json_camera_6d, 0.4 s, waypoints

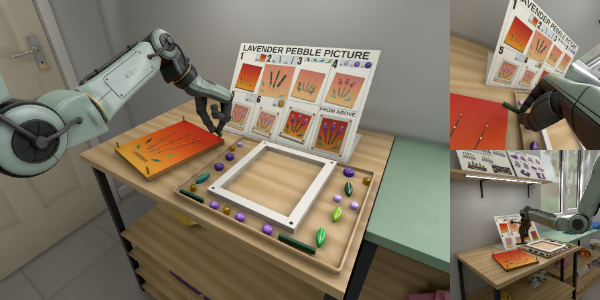R -26 -67 749, 7 86 51, 95 -22 24, 0, tips 19 45 148, 22 68 150, 8 54 78, -14 51 69. Base. Camera 416, -6 -85 -52
{"arm": {"position": [-0.026, -0.067, 0.749], "rotation": [-0.312, -0.471, 0.825, 0.948, -0.216, 0.235], "gripper": 0.000, "thumb": [0.019, 0.045, 0.148], "index": [0.022, 0.068, 0.150], "middle": [0.008, 0.054, 0.078], "ring": [-0.014, 0.051, 0.069]}, "base": [0.000, 0.000, 0.000]}

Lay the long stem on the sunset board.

{"arm": {"position": [-0.063, -0.069, 0.754], "rotation": [-0.675, -0.346, 0.651, 0.735, -0.391, 0.554], "gripper": 0.000, "thumb": [0.020, 0.049, 0.147], "index": [0.022, 0.064, 0.148], "middle": [0.008, 0.053, 0.078], "ring": [-0.014, 0.050, 0.070]}, "base": [0.000, 0.000, 0.000]}
